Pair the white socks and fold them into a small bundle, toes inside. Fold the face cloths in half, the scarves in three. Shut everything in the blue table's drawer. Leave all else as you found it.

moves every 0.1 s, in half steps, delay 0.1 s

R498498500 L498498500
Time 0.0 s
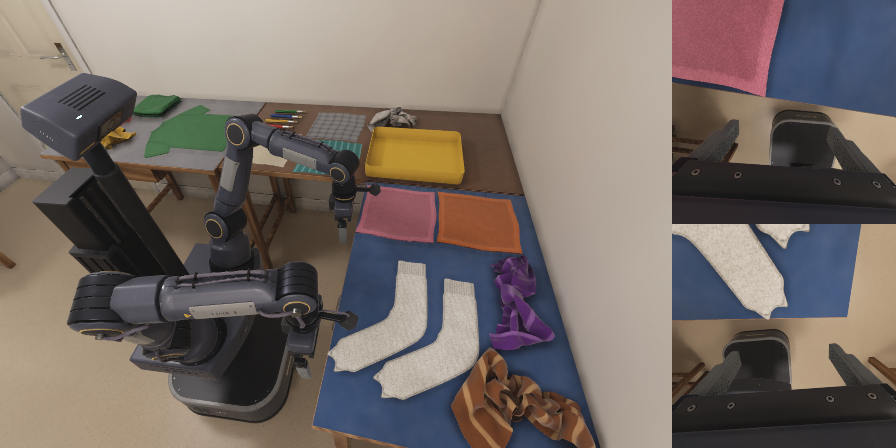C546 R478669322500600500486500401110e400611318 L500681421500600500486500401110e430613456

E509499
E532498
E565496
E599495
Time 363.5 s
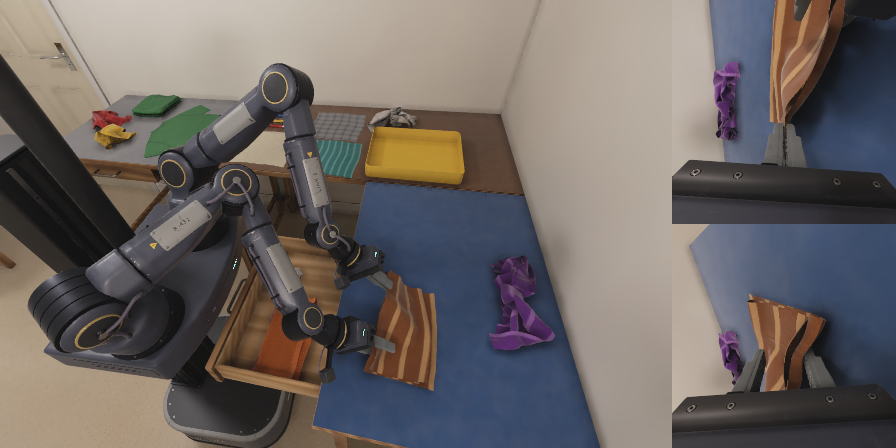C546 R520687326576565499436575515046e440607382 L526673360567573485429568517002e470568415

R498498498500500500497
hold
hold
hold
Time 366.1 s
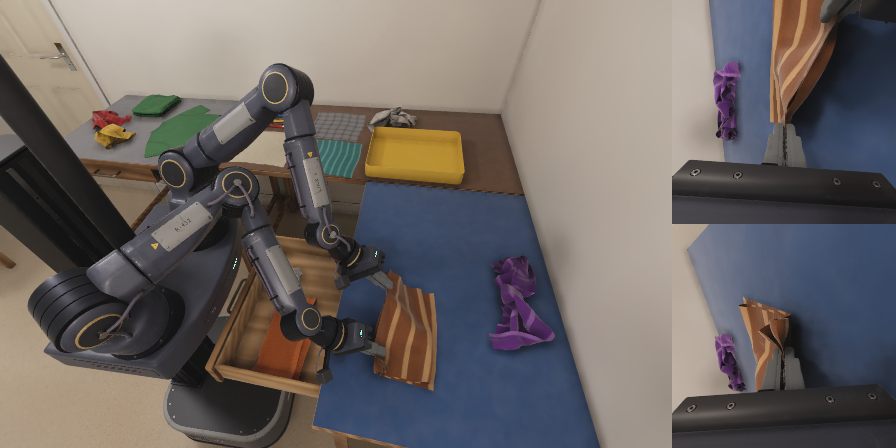C546 R519690326575566498435575515003e439608383 L526673361566573485429568517002e470568415

R502476498503500506500 L503496504498502502500
R501470496503500506500 L503496504497502505500
R501464494501500508500 L505494505497502507500
R503460493501500510500 L505492505497502507500
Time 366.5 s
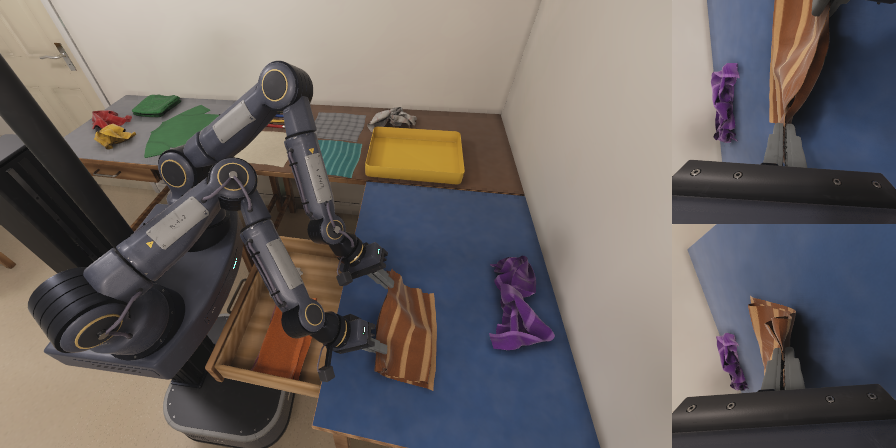C546 R519684325572569498432571516003e441599379 L527672362564575482427566517002e470567418

R505454495504500512500 L507492505497504507500
R507452493504502514500 L510490503497504508500
R507452493502502514500e507426463 L512484500497504510500e495480493
R507452493500502514500e502430461 L514476498497504510500e490474487
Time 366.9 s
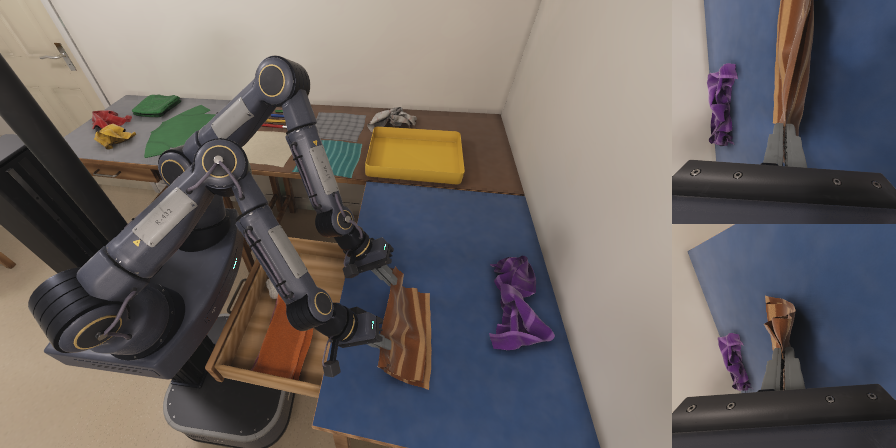C546 R521674324565576499426564518003e442582372 L529670362558579479423561518002e468564418

R507454491500502512500 L514474500497504508500
R505452491502502512500 L510472501499504508500
R501450494502500512500 L506466501499502508500
R497448494499500510500 L500460502499500506500
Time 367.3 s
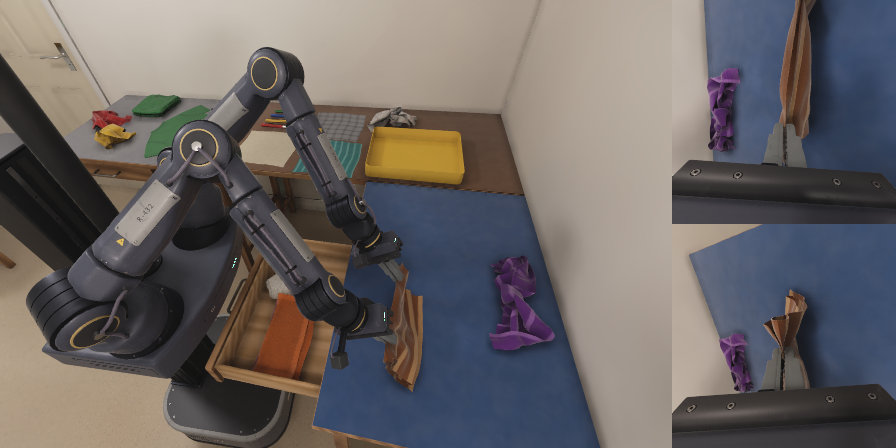C546 R523665323558581500420557519003e441569364 L532664362552582476420557519002e465560418

R493450497499500506500 L495456505501498506500
R490450499501500506500 L489452508503498506500
R486454500 L487452506503498506500
R478460501501498504500e477482507 L477460507
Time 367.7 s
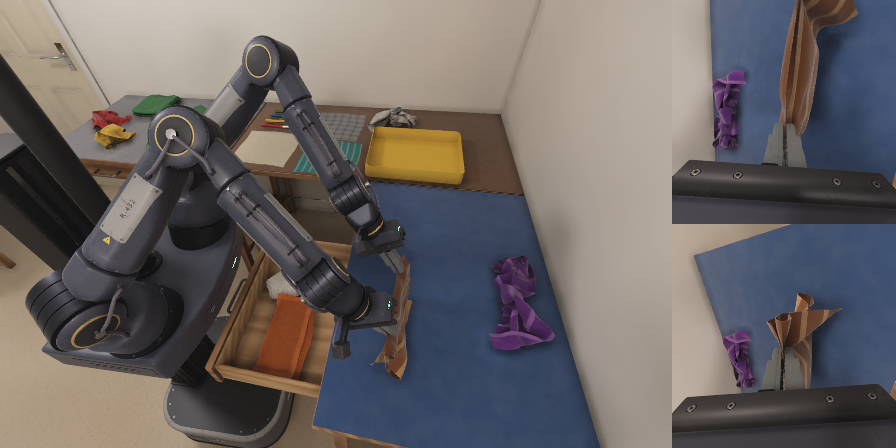C546 R522654323555584500418554519003e436562362 L530654362549584476418554518002e462557424

R468470505501498504500e475484510 L467468511503498504500
R458480506e471482508 L457478510
R450486505e467480509 L451488511
R446492506 L447494512
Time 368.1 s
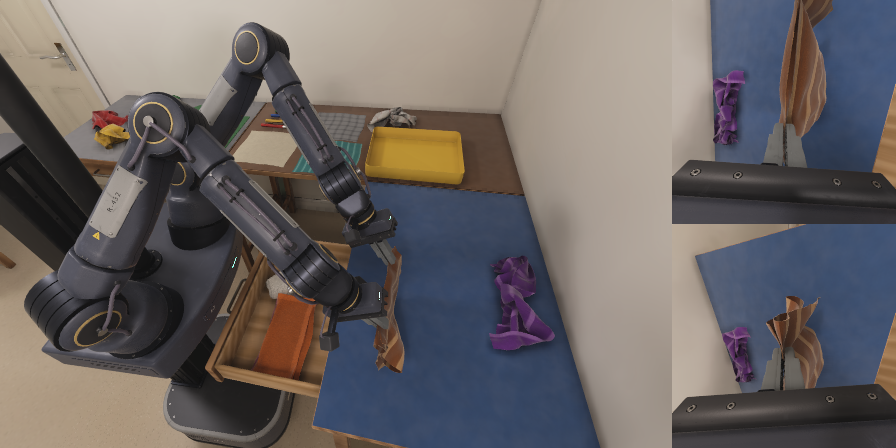C546 R514650325554584501417553518003e430558364 L523650363548585476417552518002e457552426

R447494508 L447494512
R445498508 L447498514
R444498506 L447498512
R444498506500500502500e465486509 L447500512
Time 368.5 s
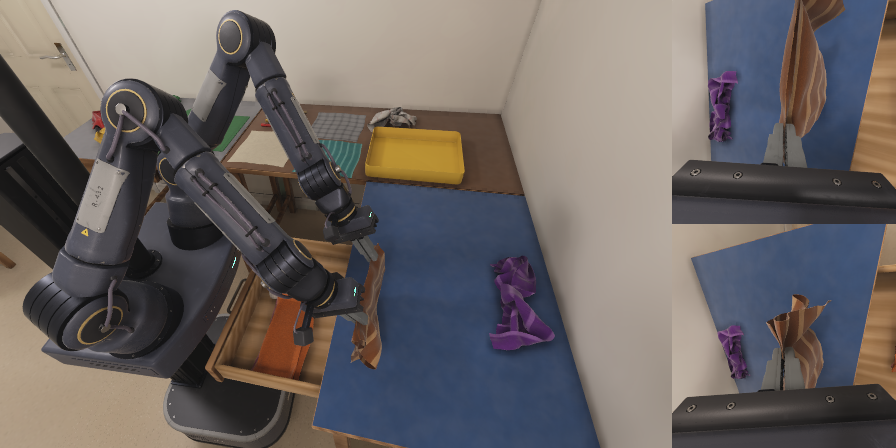C546 R504649327554584501417553518003e422553365 L512649365548585476417552518002e451546427

R446498506e467488509 L447500512
R444502506500500502500e467488509 L445502512502500502500
R444504506501500504500e466488505 L445502512503498504500
R444504506e466490505 L445506512503498504500
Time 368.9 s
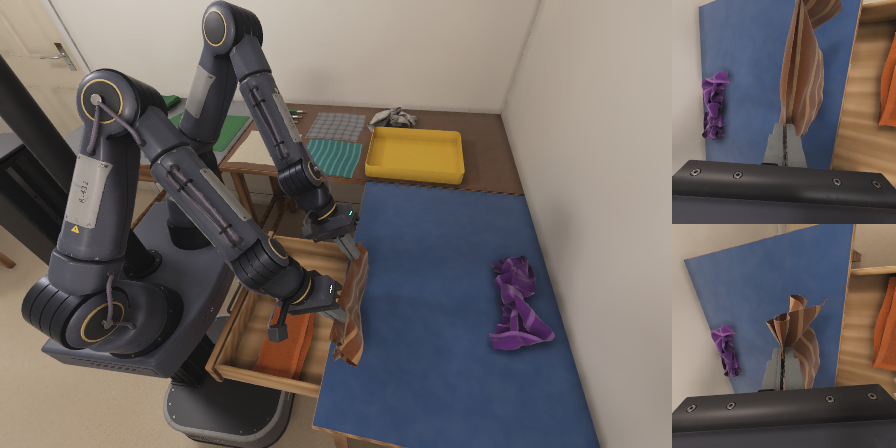C546 R493649328552585501416551518003e415550366 L502649367547585476416551518002e445543427

R446504506501500504500 L447508512503500504500
R450506505 L451506511505500503500
R456506504501500504500 L457506510
R462506503 L465508509502498502500
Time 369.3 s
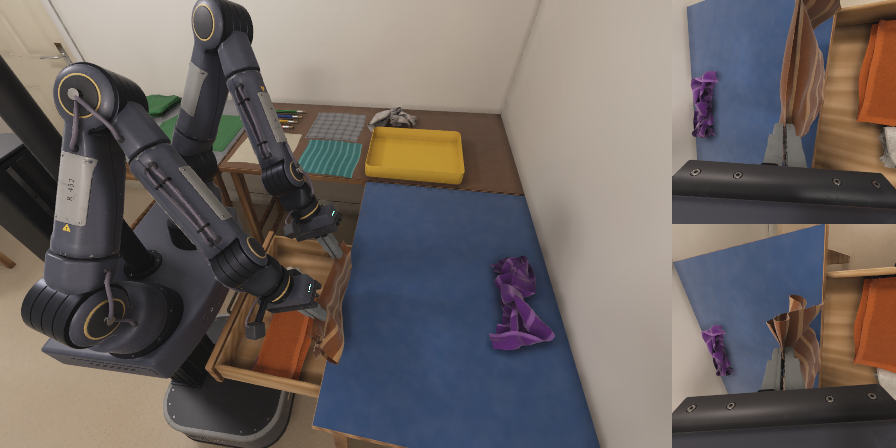C546 R483651330550587501415549519003e408548366 L492650369545586477415549519002e442541428

R470504502 L471506508
R476504501 L477504507502500502500
R482502501 L483504507
hold
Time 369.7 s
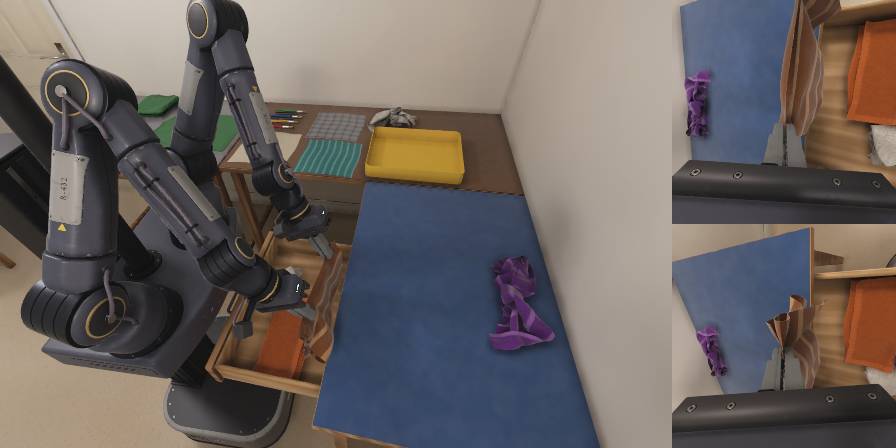C546 R479651331550587501415549519003e406547366 L488651369544587477414548519002e440540428

R493500497
L496500503
L496500503502498500500
hold
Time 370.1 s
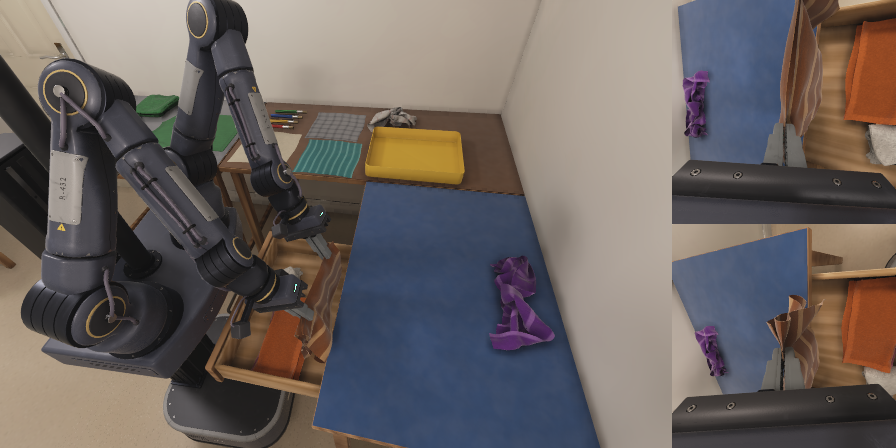C546 R478652331550587502415548519003e405547366 L487651369544587477414548519002e440540428

hold
hold
hold
hold
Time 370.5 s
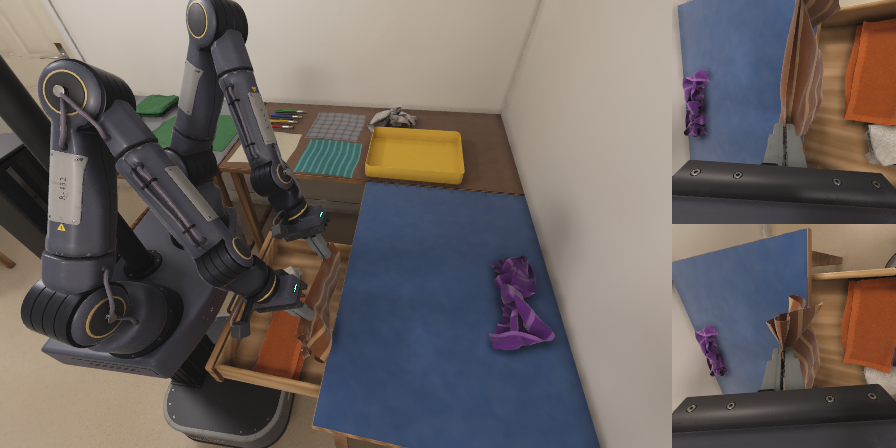C546 R478652331550587502415548519003e405547366 L487651369544587477414548519002e440540428

R498504498 L498506502
R496512499 L496514503
R495520497500500502500e518516514 L496522503
R493524497e523520517 L494526501
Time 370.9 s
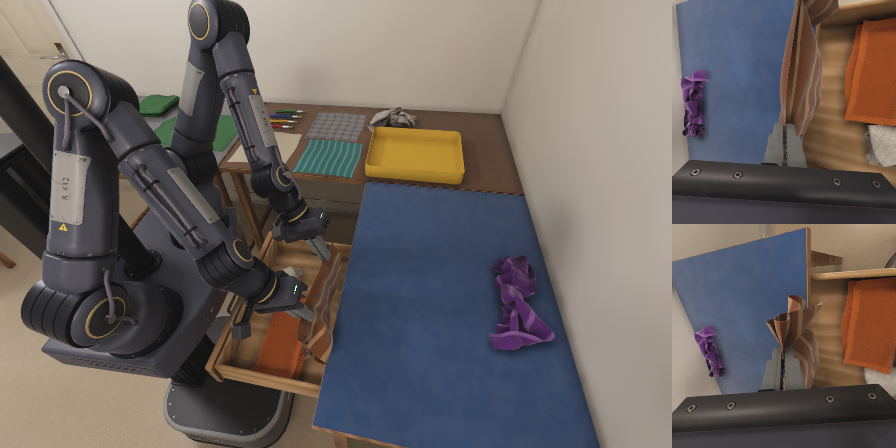C546 R478654331549587502414548519003e407549367 L487653369544587478414548519002e442541426

R493532497498502500500e527524520 L492534501504498499500
R491538495e530530524 L492540501
R492542497e530540528 L492544499
R492542497e531544530 L492544499502498500500
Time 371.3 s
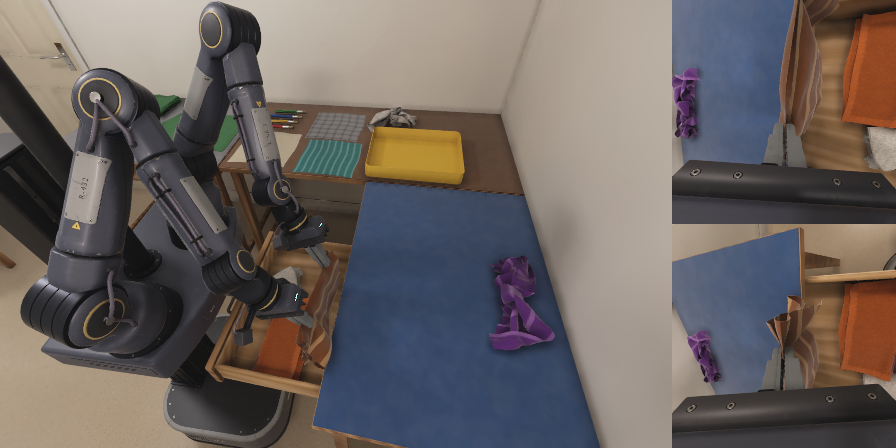C546 R477661330549587500414548519003e413555372 L486661369544587479414547519002e449544422

R492536497 L492538501
R492530497498500500500 L492532499502498498500
R493522497 L494522499502498498500
R495514497 L496516501
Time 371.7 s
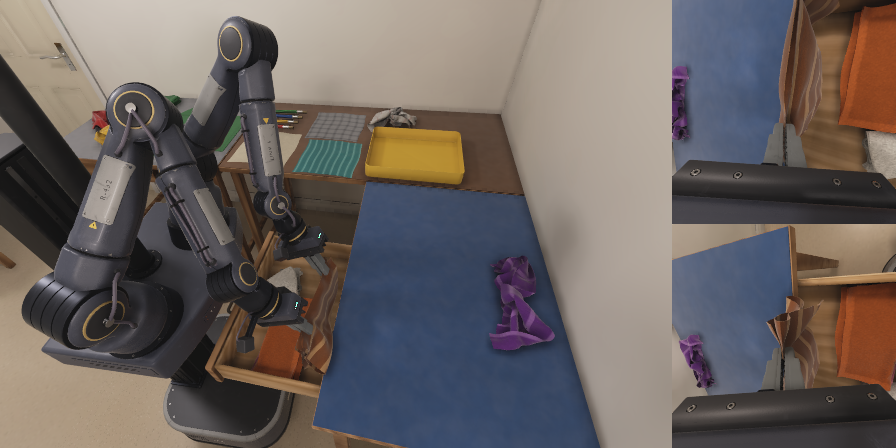C546 R476668330549587500414548519003e417562377 L485668369545587480414548518002e455550420

R496508499 L496508501
hold
hold
hold
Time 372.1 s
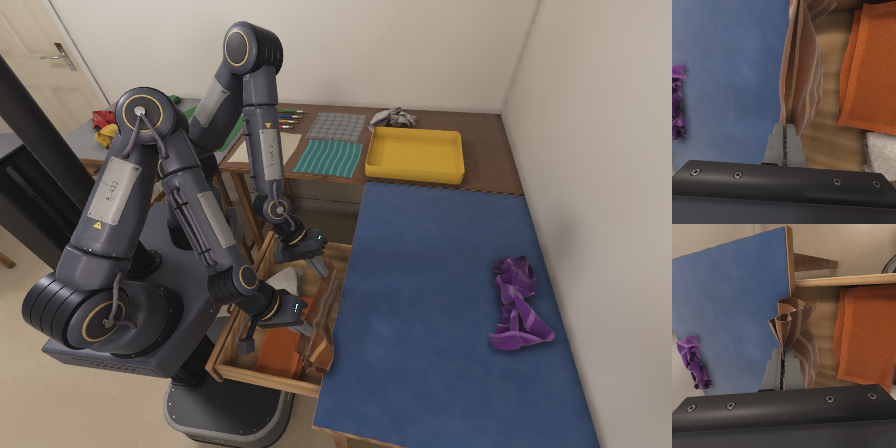C546 R476669330549587500414548519003e418563377 L485669369545587480414548518002e456551420

hold
R500498498 L500498500 B499500500
R504498497 L504498499 B497500500
R510498497 L510500499 B495499500
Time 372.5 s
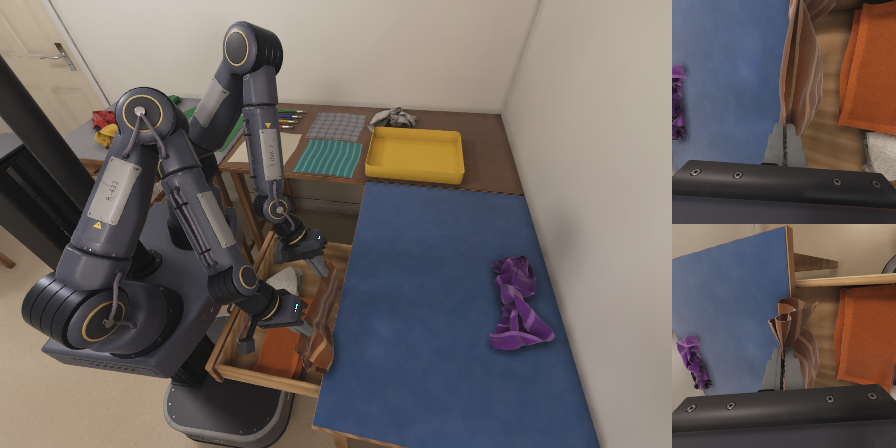C546 R476669330549587500414548519003e418563377 L485669369545587480414548518002e456551420

R514498498 L514500500 B492499500
R518498497 L518498501 B490499500
R520498499 L522498501 B488499500
R524498499 L526498500 B487498500
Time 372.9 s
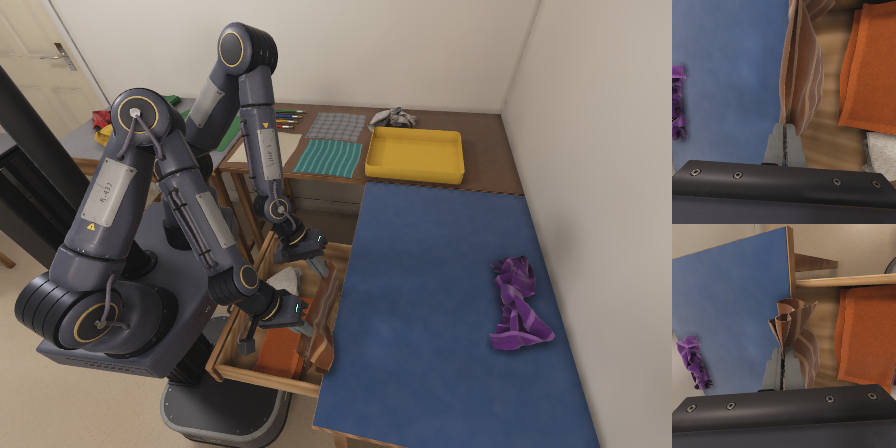C546 R476669330549587500414548519003e416562376 L485669369545587480414548518002e452551420

R528500498 L528500500 B485498500
R530498498 L528500500 B484498500
R528498498 L529500502 B484498500
R528498498 L530498500 B485498500
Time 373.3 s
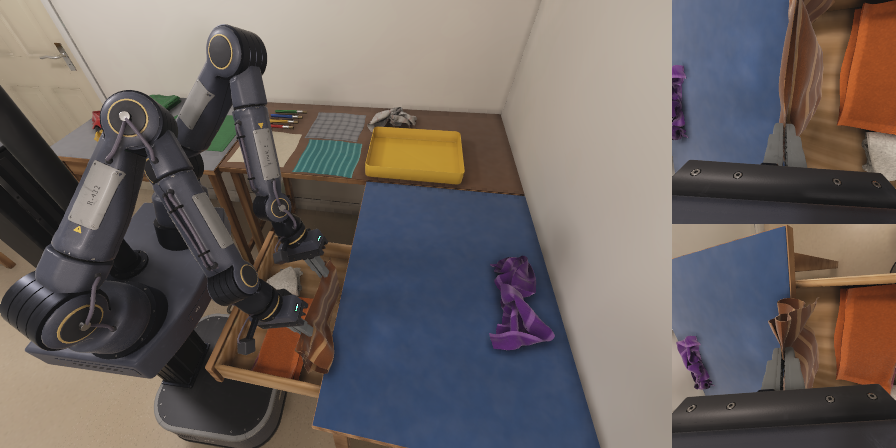C546 R476669330549587500414548519003e413562373 L485669369545587480414548518002e447552420

R528498498e517504491 L528498500 B485498500
R526498498e515504494 L526498500 B487498500
R522498499e513504494 L522498501 B488498500
R516500498e511502492 L518498499 B490498500
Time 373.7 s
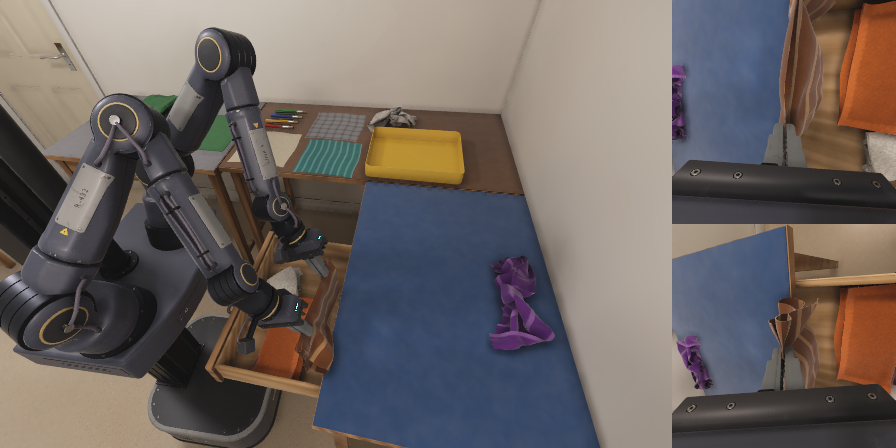C546 R476669330549587500414548519003e410563372 L485669369545587480414548518002e442552419

R512500498e509502495 L514500500 B492499500
R508498499e508502497 L508500501 B495500500
Re504502497
hold
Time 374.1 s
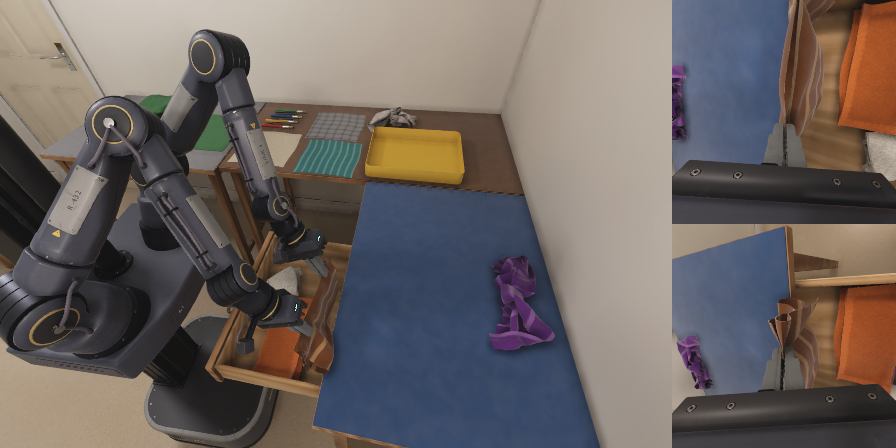C546 R476669330549587500414548519003e409563371 L485669369545587480414548518002e440552419

hold
hold
R498498498
hold
hold
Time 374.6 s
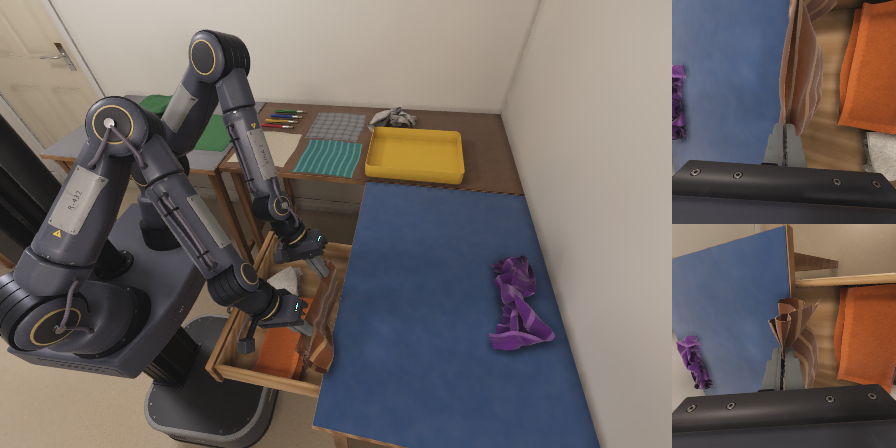C546 R477669330549587500414548519003e409563371 L485669369545587480414548518002e439552419

hold
hold
hold
hold
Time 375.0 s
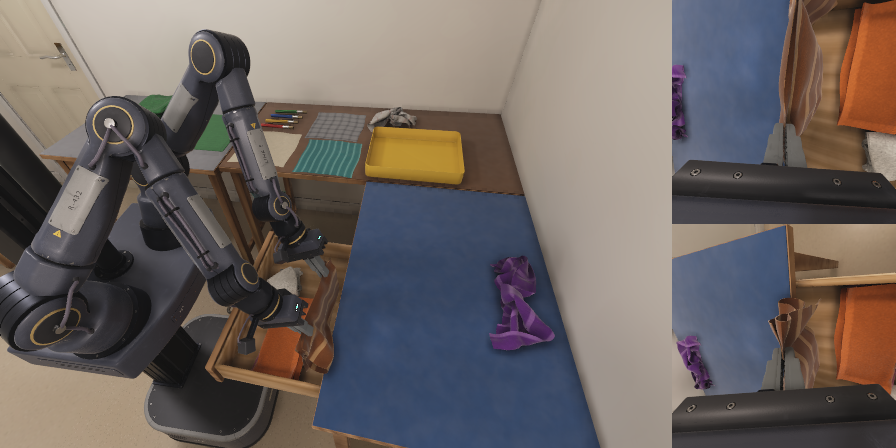C546 R476669330549587500414548519003e409563371 L485669369545587480414548518002e439552419

hold
Le508508513
Le517520536
Le526530551
R498498500 Le528536557
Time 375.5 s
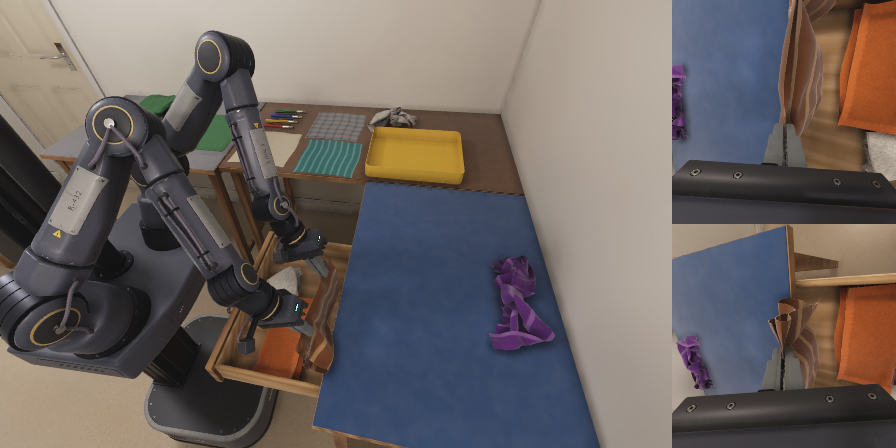C546 R476669330549587500414548519003e409563371 L485669369545587481414548518002e442556425

Le526542557
Le526546557
L498500498e526552557
Le524554553
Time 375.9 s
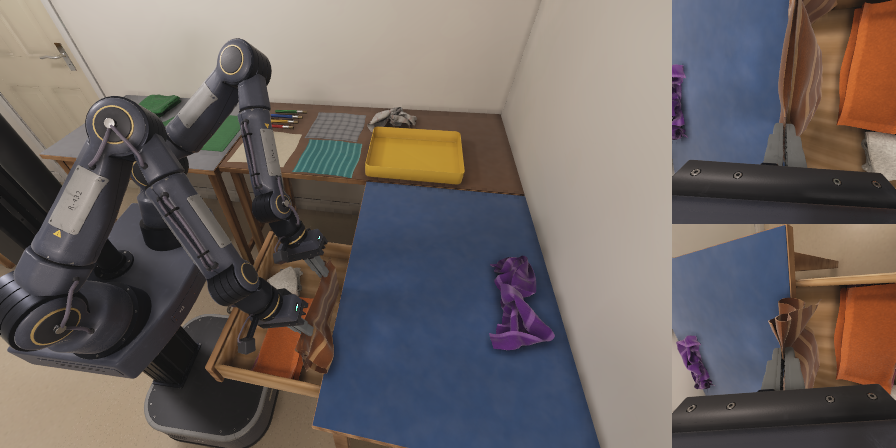C546 R477669330549587500414548519003e409563371 L485669369545587481414548518002e448565436

Le524562553
Le522566551
L498500500500500500500e521572549
Le519576546
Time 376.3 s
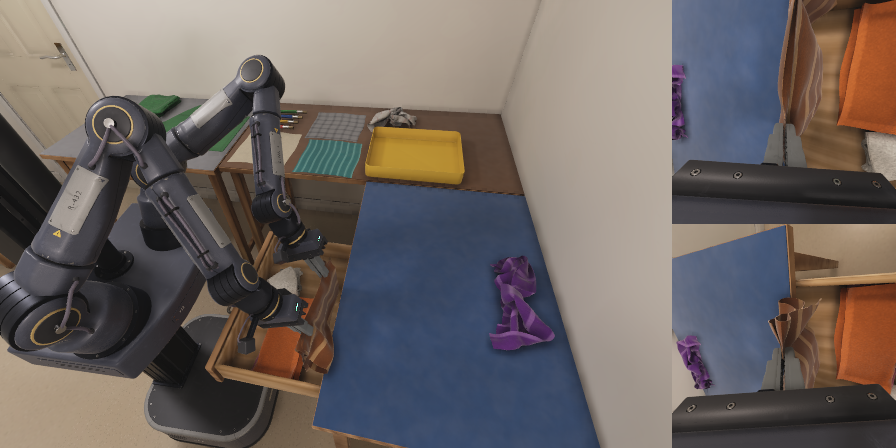C546 R476669330549587500414548519003e409563371 L485669369544587480414548518002e452578447

Le517582544
R498504498 L500502498e512562527
R498508498 L498506498e507526503
R495514497 L497512496e505506493
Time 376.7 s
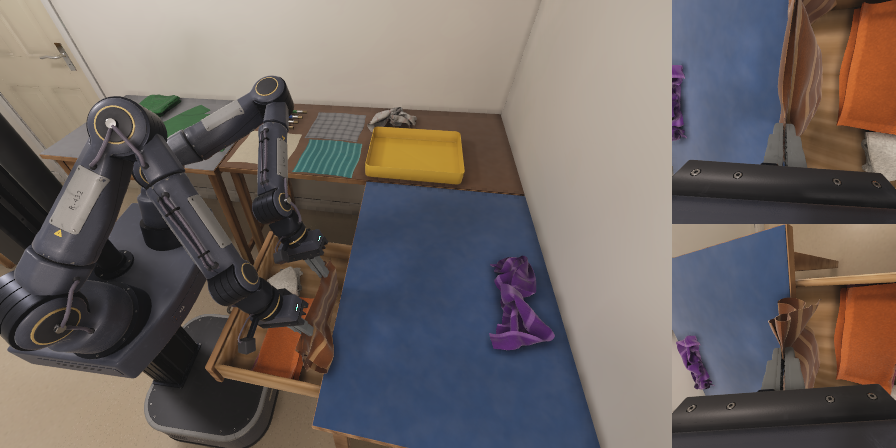C546 R477670330549587499414548519003e410564371 L485670369545587480414548518002e454590453

R495520497 L495520497
R496528499 L495528497
R494534501498502500500 L494534499502500500500
R492536499 L492536499
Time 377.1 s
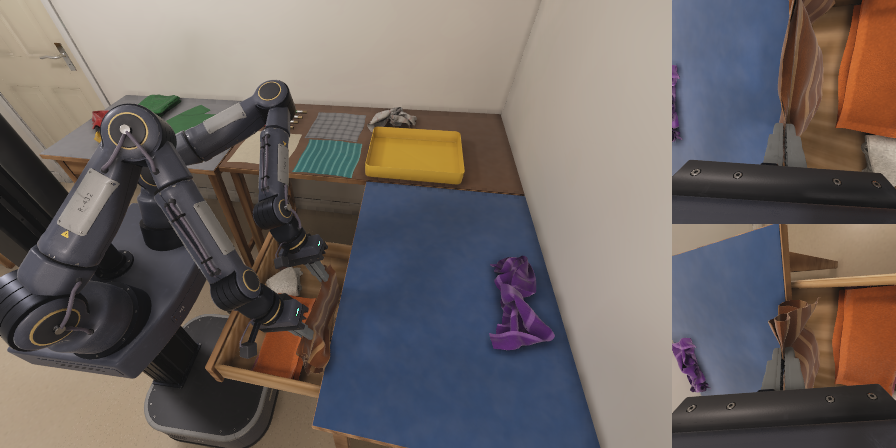C546 R476676330548587499414548519003e412569374 L484676369545587481414548518002e456593451

R488536500 L488536500502498500500
R482534501498500500500 L480532501
R474528504 L472528504502500500500
R467522507 L469522507
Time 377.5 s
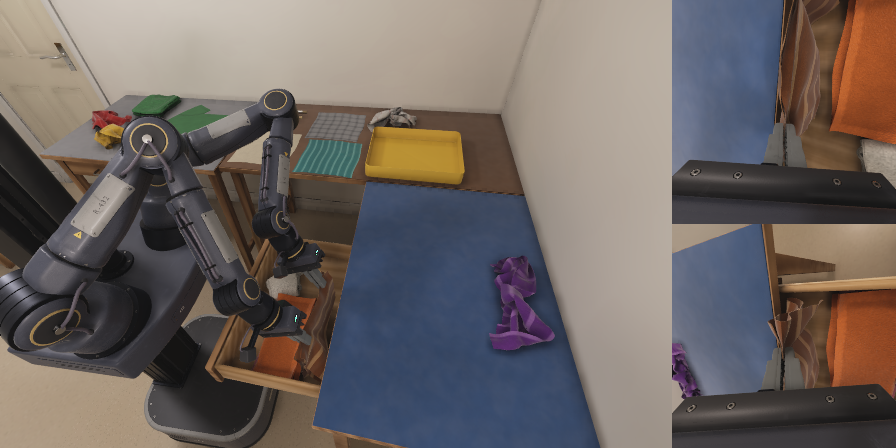C546 R473683331548588497414548519003e413576378 L481683369545588482414548518002e458598450

R464520505 L464520505
R465520507502500502500 L464518505e503524504
R462520505 L463518507500500502500
R463518507501500504500 L463518507501500504500
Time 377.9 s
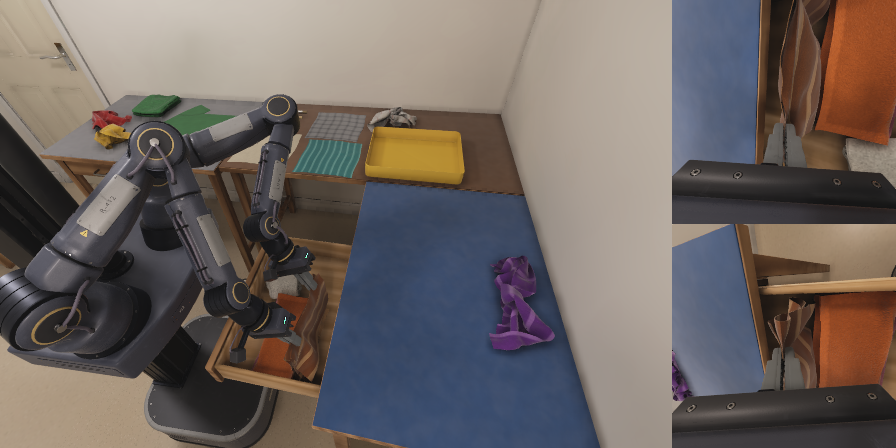C546 R466687332548588498414547519003e410581383 L474687371544588482414547519002e458602451

R462518505501500504500 L463518507501500504500
R465518507501500504500 L464518505503500504500
R462520505501500504500 L464520505503500504500
R464520505 L464520505501500504500
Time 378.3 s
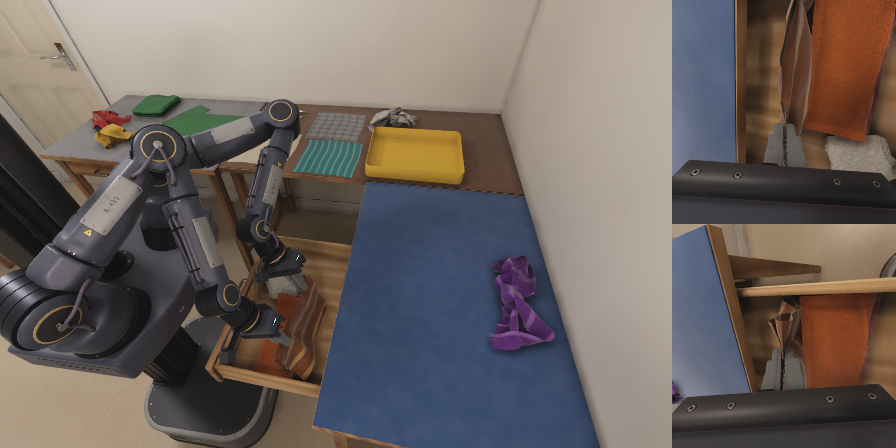C546 R458691334545589498413545519003e408585386 L467691372542589483413545519002e459605450

R465520507503500504500 L465520507501500504500
R465522507 L465522507
R466522505501500504500 L467522507503500504500e502528502
R466524505501500504500 L466524505
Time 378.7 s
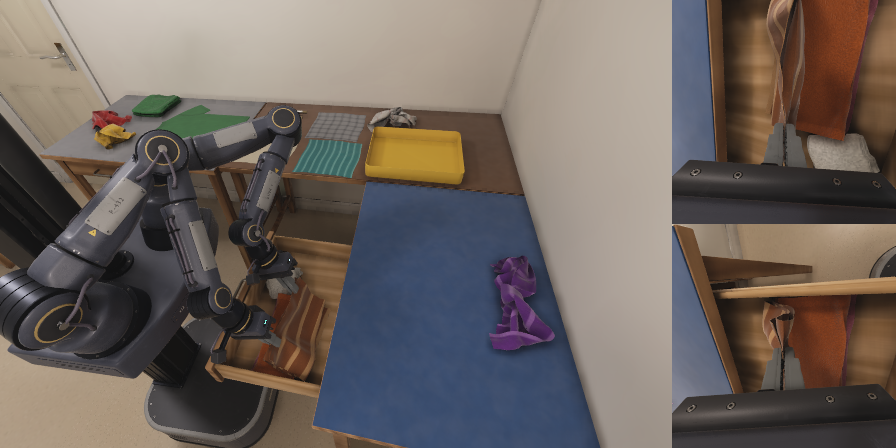C546 R451696335543590499412543519003e406590389 L460696374540590483412542519002e459610450

R467524507 L466524505501500504500
R468526505501500504500 L466526505501500504500
R468526505501500504500 L469524507501500504500
R470526504503500504500 L470526504501500504500
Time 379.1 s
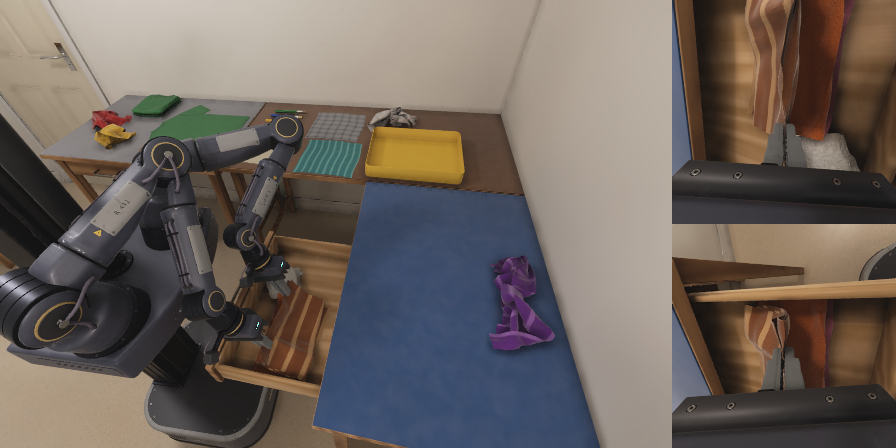C546 R445702337541591499411540520003e403595392 L453702375537591484410540519002e459616450

R468526505503500504500e488530514 L470526504
R470528504501500504500 L470528504503500504500e495546505
R470530504501500504500 L471528506503500504500e488556516
R475528506501500504500 L477526505501500504500e486548514
